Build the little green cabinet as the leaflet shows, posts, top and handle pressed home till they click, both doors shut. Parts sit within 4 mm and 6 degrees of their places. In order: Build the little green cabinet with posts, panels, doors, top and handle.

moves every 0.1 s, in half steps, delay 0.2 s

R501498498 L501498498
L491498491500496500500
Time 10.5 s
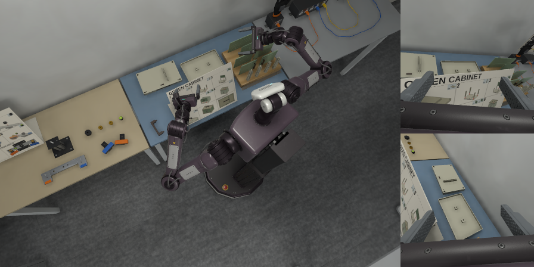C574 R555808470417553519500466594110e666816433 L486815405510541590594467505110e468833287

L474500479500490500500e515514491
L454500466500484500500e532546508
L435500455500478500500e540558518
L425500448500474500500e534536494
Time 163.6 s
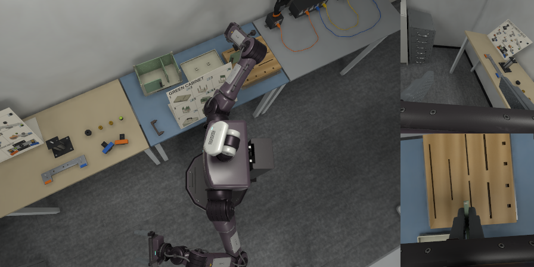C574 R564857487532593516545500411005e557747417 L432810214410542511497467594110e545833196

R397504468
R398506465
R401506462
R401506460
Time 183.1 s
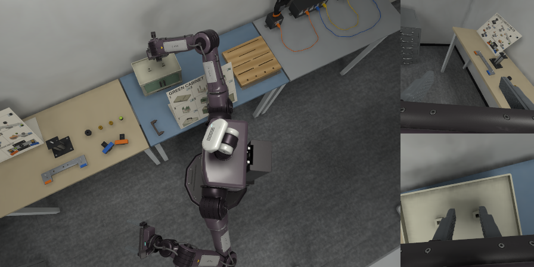C574 R450847477492594533597500524038e516743426 L416810235413542527513467594110e524833198

B504496426
B505496424
B505497424
B504497426
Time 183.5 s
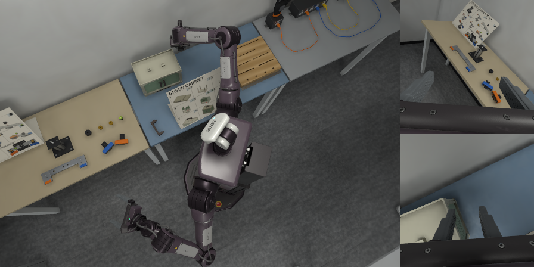C574 R489847494499594534600500501038e541743431 L401810266421542545533467588110e498833206

B504497430
B504497437
B504497444
B503498453
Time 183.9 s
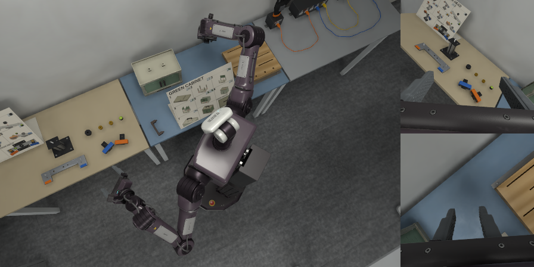C574 R528847502506594533598500480038e566743429 L394810298433542561551467579110e475833219

B502498463
B501499475
B501500487
hold
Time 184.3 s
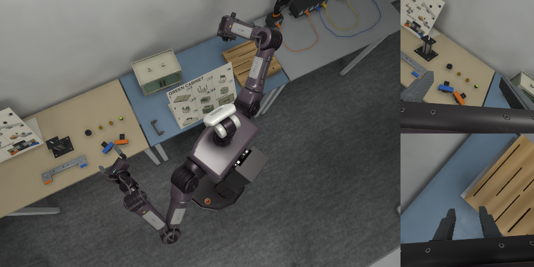C574 R548847503510594533595500469038e579743426 L392810316440542568560467573110e464833228

hold
hold
hold
hold
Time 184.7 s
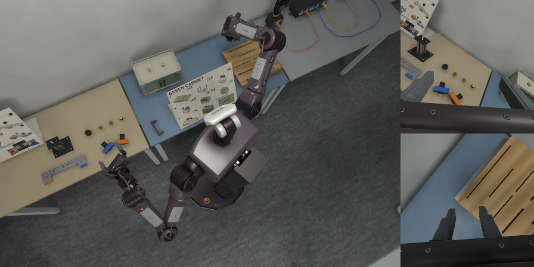C574 R550846503511594533595500468038e579743426 L392810317441542569561467572110e463833228

hold
L501500498
L501502503502500497500
L502504508504502493500
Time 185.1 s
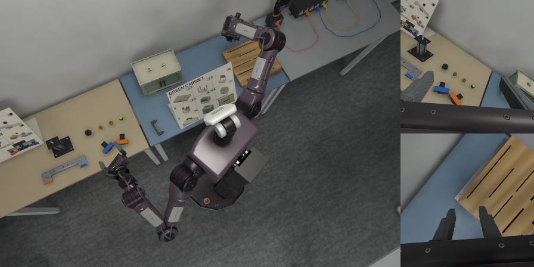C574 R550847503511594532595500468038e579743426 L392810317441542569561467572110e463833228

L505506515508504491500e490506508
L505510522511504486500e489512514
L506512528513504482500e485510517
L508514533514506481500e485510517
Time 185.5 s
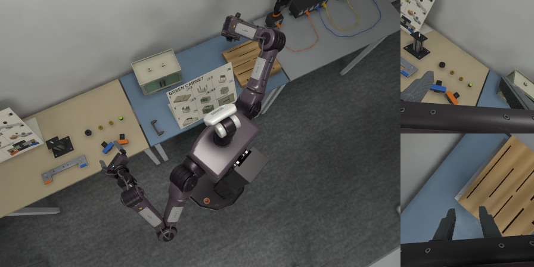C574 R550847503511594533595500468038e579743426 L393811320444542572560461570110e462834230

L511518540515508476500e480510518
L512518545515508472500e475510522
L516520550516510470500e475510525
L519522557516510467500e474510526
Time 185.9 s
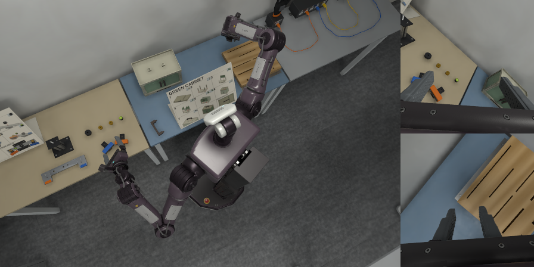C574 R550847503511594533595500468038e579743426 L394815329455542579555444562110e457837234

L523522561515510465500e470510529
L528522565514512462500e468508532
L535524569513514461500e467508534
L538526571509514459500e465506537
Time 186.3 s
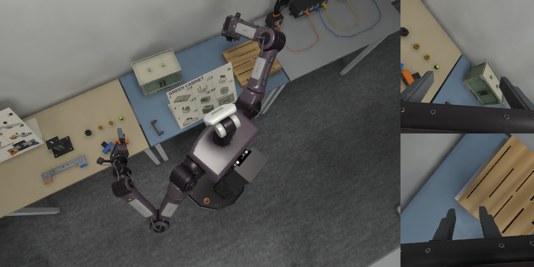C574 R550847503511594533595500468038e579743426 L398820342473542586542424550110e452839240

L543528571506514457500e464504539
L549530573504516455500
L553532570499516457500
L557532568496514457500e460494541
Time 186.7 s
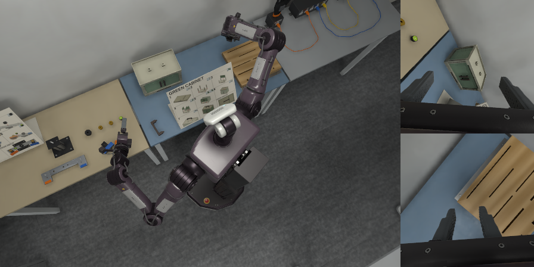C574 R550847503511594533595500468038e579743426 L407826359496542591520411542110e444840249

L559534565491514457500e461490540
L560540558486514458500e460486541
L560544551482512461500e464484543
L560546544480510464500e465484542
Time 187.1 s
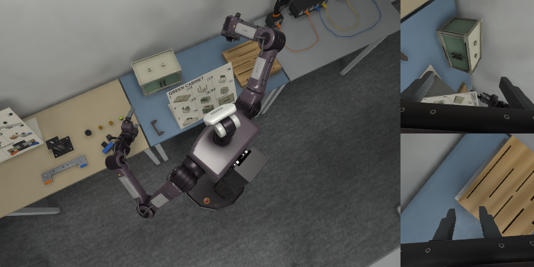C574 R550847503511594532595500468038e579743425 L419834374520544588495411546110e436838258

L557548537476510466500e466480540
L553554528472508469500e466476540
L547556519470506472500e468474537
L539558513468502476500e471474536
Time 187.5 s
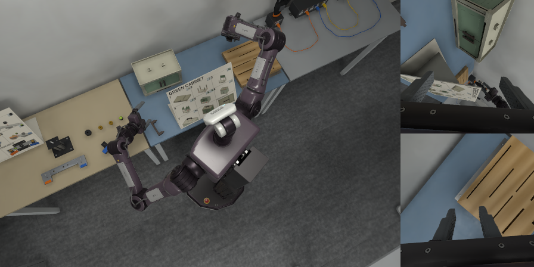C574 R550847503511594532595500468038e579743425 L432845384540550577476424561110e428834266

L532558506469500478500e472472534
L526558500467500482500e475472534
L517558492466496486500e476470532
L508556486467494489500e479470527
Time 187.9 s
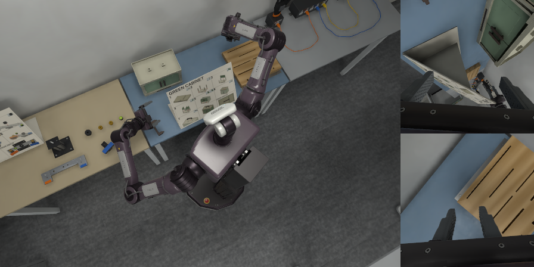C574 R550847503511594532595500468038e579743425 L440858387551558563465447577110e422828273

L502556482469494490500e480470525
L497552479470492491500e483472524
L490546478473492495500e485474521
L487542475473492498500e486472519
